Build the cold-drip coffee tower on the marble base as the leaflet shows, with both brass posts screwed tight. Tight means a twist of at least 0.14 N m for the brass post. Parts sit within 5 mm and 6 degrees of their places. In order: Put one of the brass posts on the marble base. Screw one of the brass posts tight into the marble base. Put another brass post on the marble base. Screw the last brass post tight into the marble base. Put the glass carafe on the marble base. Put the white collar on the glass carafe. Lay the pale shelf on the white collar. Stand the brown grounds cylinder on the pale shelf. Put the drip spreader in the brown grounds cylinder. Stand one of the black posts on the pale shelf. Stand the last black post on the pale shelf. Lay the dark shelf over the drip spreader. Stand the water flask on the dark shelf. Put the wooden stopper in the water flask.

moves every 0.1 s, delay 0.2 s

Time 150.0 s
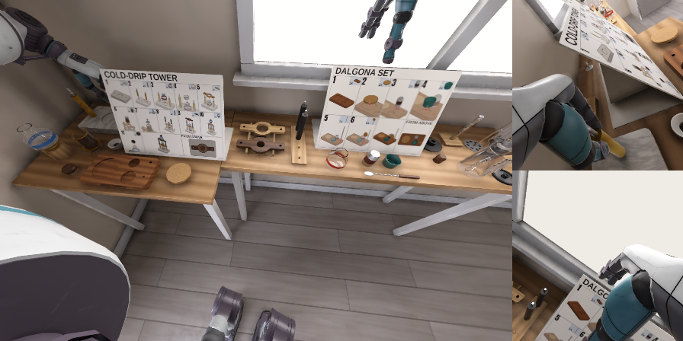C557 R569548371500600500501500600119t521486652i530630654m506630655e636541265 L345610407500600500400500495007t522462653i524424655m509445579e347525309

Lt500493498i501509497
L500501500499495500500t500497499i500504499
L500501500499488500500t501500500i500499500e487506485
L500501499500477500500t501500500e472516466
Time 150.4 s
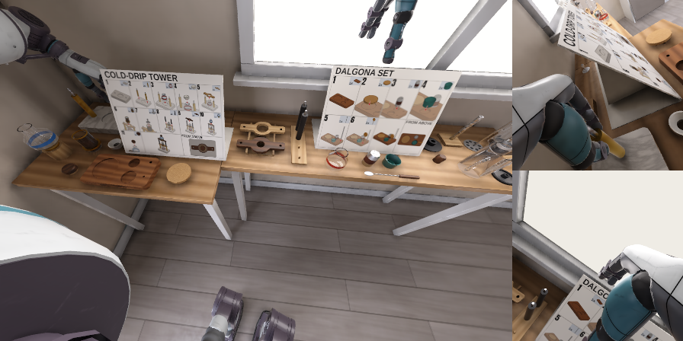C557 R569547371500600500501500600119t521486652i530630654m506630655e637541265 L345610407500600499400500495008t522462653i524424655m509445579e347525309

L498501499501465500500t501500500i500498500
L498499499501458500500t501500500
L499498499501458500500t500502500i499498500
L500499500501459500500t500505500i499495500m500500502
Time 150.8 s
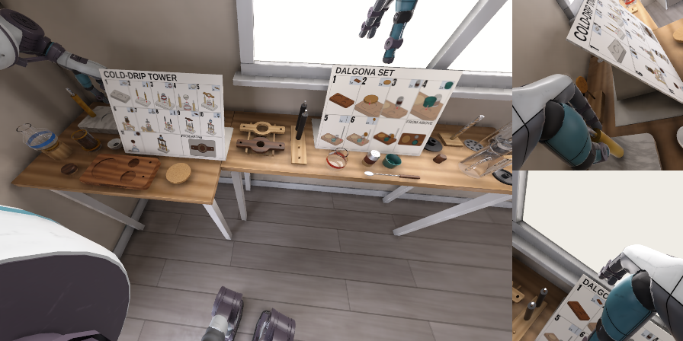C557 R569547371500600500501500600119t521486652i530630654m506630655e637541265 L345611406499600498413498452011t522464653i524421655m509445579e335533292

L500499501502461500500i499494499m500501507e482538459
L500500501502462500500t500502500m500501509
L499499500502463501500i500498500m500499506
L500499500502463501500m499499505
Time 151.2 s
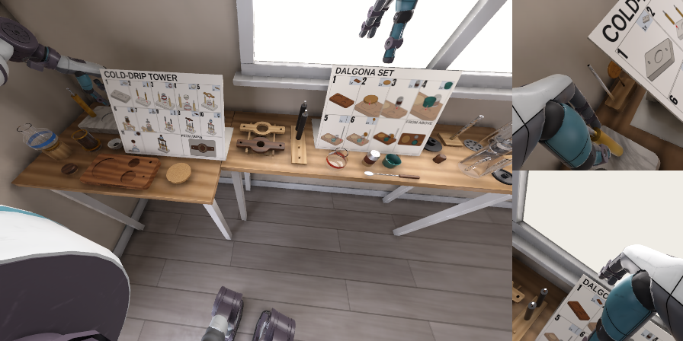C557 R569547371500600500501500600119t521486652i530630654m506630655e637541265 L345611407500600498446498416017t522468653i523416655m509446583e328546275

L500499500501464501500i500501500
L500499500501464501500
L500500500501463501500m500500502
L500500500501461501500m500500502
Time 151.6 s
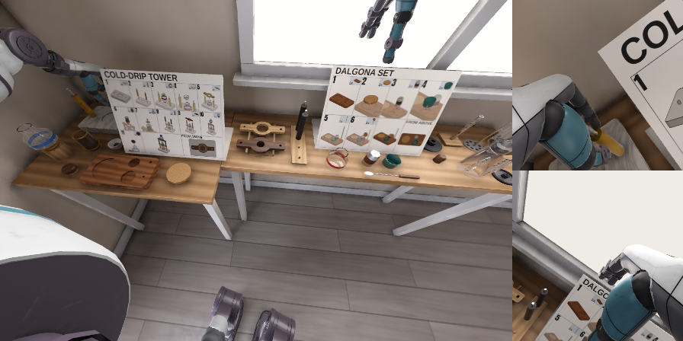C557 R569547371500600500501500600119t521486652i530630654m506630655e637541266 L345610407500600498494498400018t522468653i523415655m508445589e326551269

L501500500500460501500m500500502
L501500500500458501500m500500502
L501500500500456502500
L500500500500467502500
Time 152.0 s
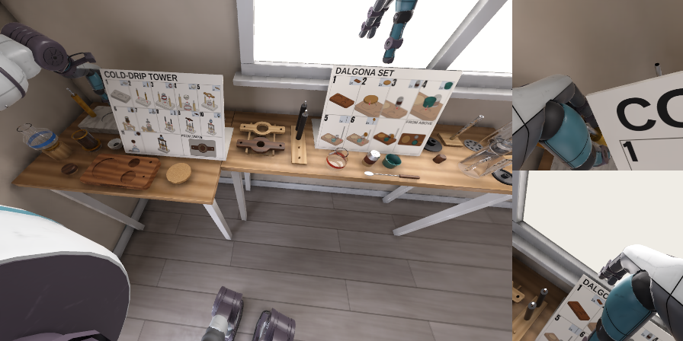C557 R569547371500600500501500600119t521486652i530630654m506630655e637541266 L345610406502600499554499416017t522468653i523415655m508445592e327548273

L500500501500484502500
hold
hold
hold
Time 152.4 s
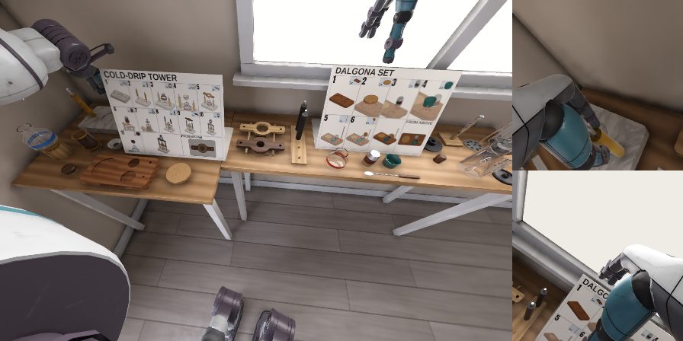C557 R569548371500600500501500600119t521486652i530630654m506630655e636541265 L345610406500600500576500435017t522468653i523415655m508445592e329542279

hold
L500500500
L500500499
hold
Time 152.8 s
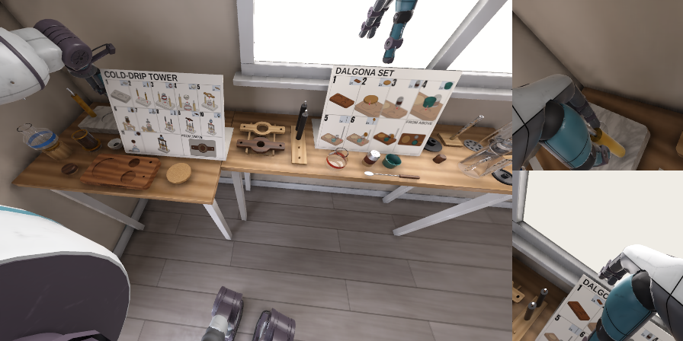C557 R569547371500600500501500600119t521486652i530630654m506630655e637541265 L345610406500600500576500435017t522468653i523415655m508445592e329542280

hold
hold
L500500501
Lt499496500i500504500
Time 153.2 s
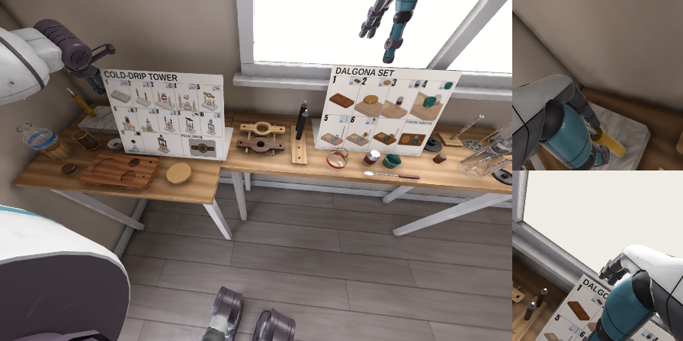C557 R569547371500600500501500600119t521486652i530630654m506630655e637541265 L345610406500600500576500435017t522468653i523415655m508445592e329542280

L500500501t499495500
L500500500500501499500i501505500
L500500500500506499500t500496500i500505500
L499500500500514500500t500496500i500505500
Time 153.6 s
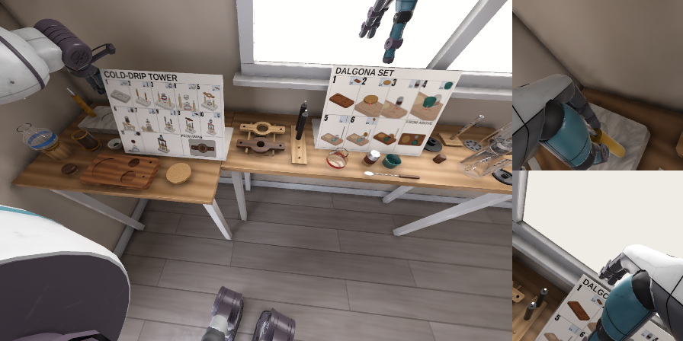C557 R569547371500600500501500600119t521486652i530630654m506630655e637541265 L345610406500600500576500435011t521464653i523419655m508445593e329542280

L499500500500527500500t500498499i500502499
L499500500500538500500t501490497i501509497m500501498
L499500500501542499500t502481494i503517494m500501496
L499500501501540499500t502476492i504522492
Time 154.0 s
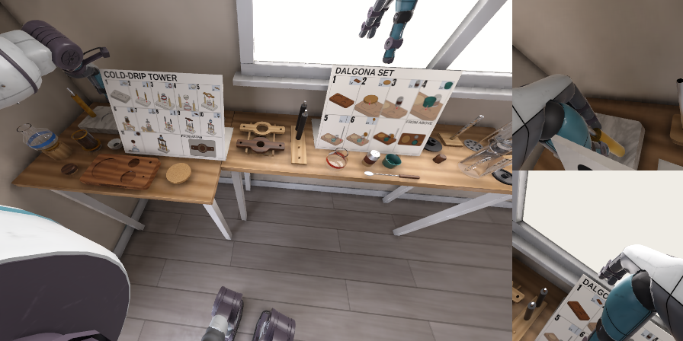C557 R569547371500600500501500600119t521486652i530630654m506630655e637541265 L345610407499600499542499409007t522462653i524423654m508446592e327549273

L500499501501538499500t502475491i504523491m500500496
L500499501501537499500t502474491i504524491m500500496
L500499501501537499500m500500496
L500499501500537499500m500500496
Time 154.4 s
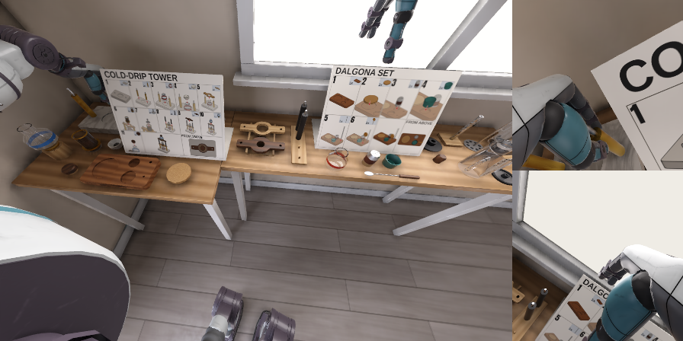C557 R569547371500600500501500600119t521486652i530630654m506630655e637541265 L345611407499600499497499400005t521460653i524424654m508446587e326553269

L500499501500537499500m500500496
L500499501499537499500
L500499500499537499500t503475491m500500496
L500499500500538499500
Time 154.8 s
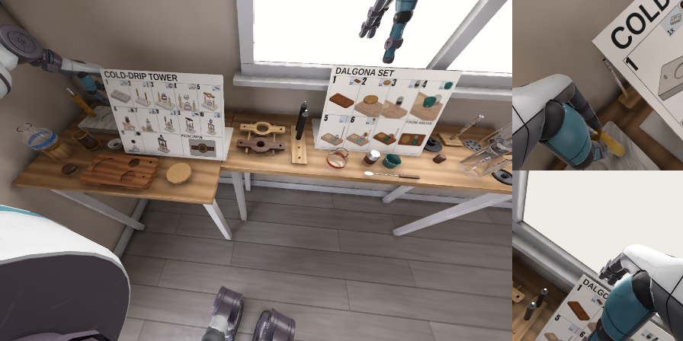C557 R569547371500600500501500600119t521486652i530630654m506630655e637541265 L345611407499600499447499415005t521460653i524424654m509446582e328548275

L500499500500539499500e520453545
L501500501499539499500t504476492m500498498
L501500501499538499500
L502500501499538500500t504477492i504523492m500499499
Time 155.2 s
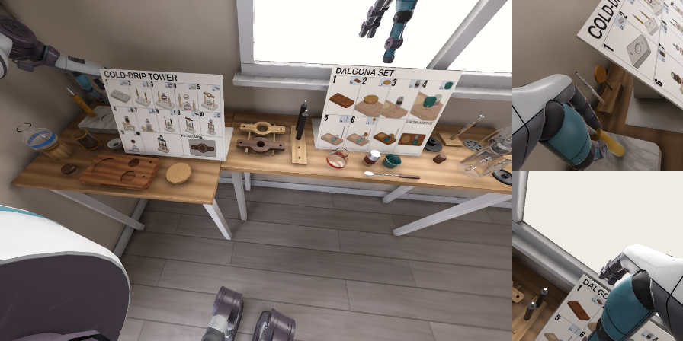C557 R569547371500600500501500600119t521486652i530630654m506630655e637541265 L345610407500600500411500454005t520460652i524423654m509445579e335531292

L502500501499532500500
L502500501499519500500
Lt503478492i503521492
Lt503478493i503520493
